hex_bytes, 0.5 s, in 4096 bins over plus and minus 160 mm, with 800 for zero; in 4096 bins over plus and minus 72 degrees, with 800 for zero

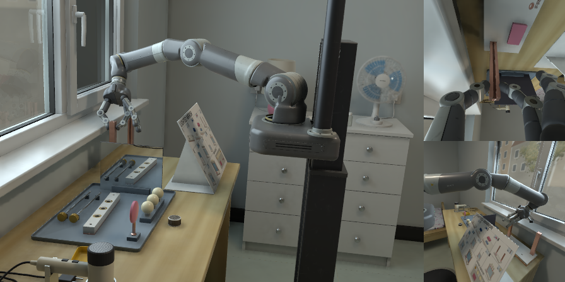R -368 456 1970, 0 82 -57, 100 -5 -7, 15, tips 0 -20 175, 30 94 176, 0 18 177, -30 94 176. Base. Camera 653, 1 25 97, 100 -5 0

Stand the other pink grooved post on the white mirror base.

7E680B7C2800800800CC48006348B28008967B2800A6091F80088C7BA800800800
